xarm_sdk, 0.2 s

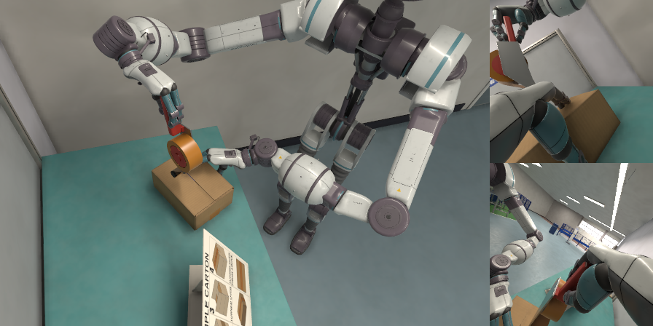R 637 -317 409, 4 39 -92, 13 91 39, 16, tips 22 39 153, 29 75 155, 6 76 155. L 540 -283 76, 44 -40 -81, -60 54 -59, 119, tips 21 14 152, 30 -132 152, 6 -131 154. Base. Camera 1120 206 1137, -54 -29 -79, -60 79 11
right.set_servo_cartesian([636.5, -316.8, 409.2, 156.8, -0.7, 171.9])
right.set_gripper_position(111)
right.move_thumb(22.0, 39.4, 153.0)
right.move_index(29.2, 75.3, 154.5)
right.move_middle(6.0, 75.6, 155.4)
left.set_servo_cartesian([539.9, -283.5, 76.2, -143.9, 0.0, -132.3])
left.set_gripper_position(850)
left.move_thumb(21.2, 13.9, 151.5)
left.move_index(30.1, -132.4, 152.5)
left.move_middle(5.8, -130.6, 154.4)
base.move(0.0, 0.0, 0.0)

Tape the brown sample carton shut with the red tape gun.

right.set_servo_cartesian([637.1, -311.4, 409.8, 156.3, -0.7, 171.8])
right.set_gripper_position(4)
right.move_thumb(21.3, 70.4, 141.0)
right.move_index(29.0, 55.3, 146.7)
right.move_middle(6.0, 61.6, 149.0)
left.set_servo_cartesian([539.4, -283.4, 70.5, -145.3, -0.1, -132.3])
left.set_gripper_position(784)
left.move_thumb(21.3, 13.7, 151.6)
left.move_index(30.1, -136.4, 149.8)
left.move_middle(6.5, -122.4, 155.3)
base.move(0.0, 0.1, 0.0)
